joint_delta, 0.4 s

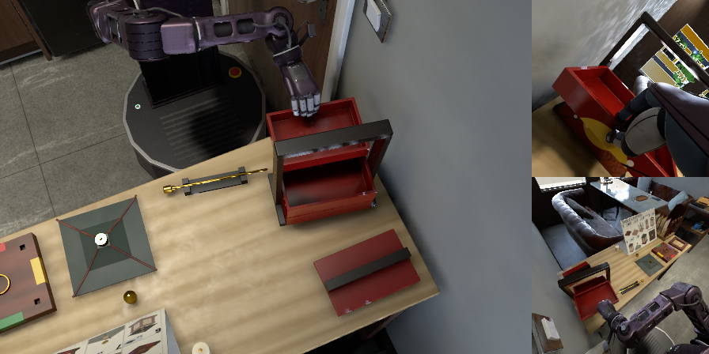R joints 130 -6 -102 87 73 -76 94, 505 177 146, 33 3 -94, 94 6 33, 0, tips 15 32 103, 18 46 106, 2 43 105, -10 41 101, -23 45 91. Torso joints 411. Base. Camera 1064 -157 1301, -36 14 -92, 38 92 0

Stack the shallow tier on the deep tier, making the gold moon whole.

R452502492412473534425499t500532482i498478488m502490494r501496498l500500500
